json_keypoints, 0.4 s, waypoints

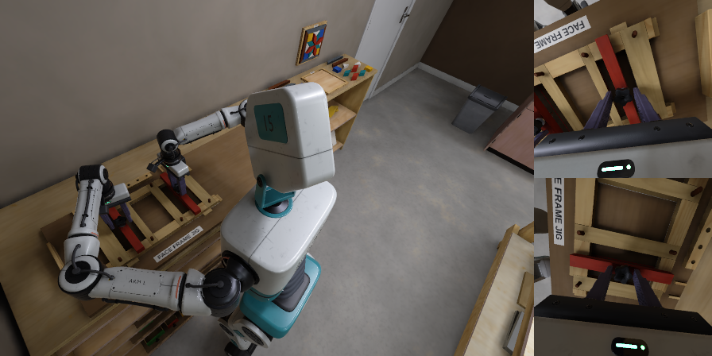R 509 -24 81, 0 0 -100, 99 -13 0, 49. L 554 214 82, 0 0 -100, 39 92 0, 49. Base. Camera -98 390 984, 30 -58 -76, -82 -56 11
{"right": {"points": [508.5, -23.3, 201.5, 474.5, -19.1, 81.4, 542.7, -28.0, 81.5]}, "left": {"points": [553.6, 214.2, 202.5, 567.0, 245.9, 82.4, 540.2, 182.0, 82.5]}, "base": [0.0, 0.0, 0.000]}

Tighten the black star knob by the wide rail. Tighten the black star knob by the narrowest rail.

{"right": {"points": [508.1, -23.1, 201.7, 479.8, -42.6, 81.6, 536.7, -3.9, 81.7]}, "left": {"points": [554.3, 213.6, 202.7, 541.1, 246.2, 82.8, 566.1, 181.6, 82.5]}}
